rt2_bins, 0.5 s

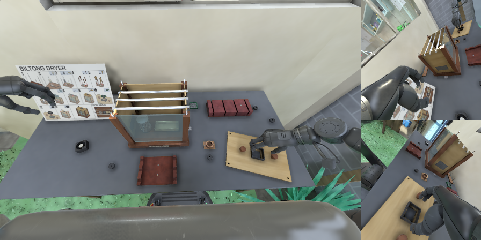R 277 -376 67, 0 0 -100, 28 96 0, 70, tips 15 5 124, 24 89 125, 6 89 125, -10 40 66, -21 39 60. L 377 449 279, 12 -17 -98, -56 80 -20, 40, tips 15 -19 124, 24 -74 126, 6 -74 125, -10 -40 66, -22 -39 60. Base. Head -2 54. Camera 87 -2 616, 55 -2 -84, -3 -100 0

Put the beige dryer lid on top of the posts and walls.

0 130 128 100 128 128 128 70 128 128 128 128 128 128 128 128 128 128 128 128 128 128 128 128 128 128 128 128 128 150 128 128 128 128 128 128 128 128 128 128 128 128 128 128 128 128 128 128 128 128
